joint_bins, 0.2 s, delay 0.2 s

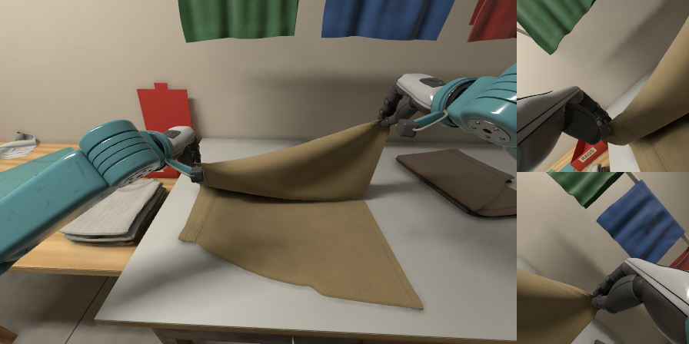R joints 76 64 -33 126 33 -82 53, 597 -341 1090, 61 -11 -79, 77 -14 62, 0, tips 16 38 125, 21 52 126, 5 51 126. L joints 84 28 -57 110 25 -81 54, 644 80 986, 44 -9 -89, -88 16 -45, 2, tips 15 -36 124, 22 -53 126, 6 -53 125. Torso joints 178. Base. Head -8 35. Camera 213 -12 1247, 81 -11 -57, -14 -99 0

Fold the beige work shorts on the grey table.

116 128 123 126 118 137 134 0 128 128 128 128 128 128 128 128 128 119 128 124 122 122 138 130 0 128 128 128 128 128 128 128 128 128 141 128 128 128 128 128
